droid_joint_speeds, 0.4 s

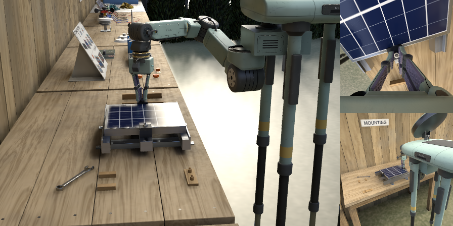R joints 79 110 -75 120 -66 92 -28, 604 -95 108, 0 0 -100, 95 -31 0, 11. Torso joints 616. Base. Camera 653 1662 599, -8 -95 -31, -100 9 -1

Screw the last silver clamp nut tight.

[0.01, -0.03, 0.01, 0.00, -0.01, 0.01, 2.18, 1.00, -0.001, 0.000, 0.000, 0.000]
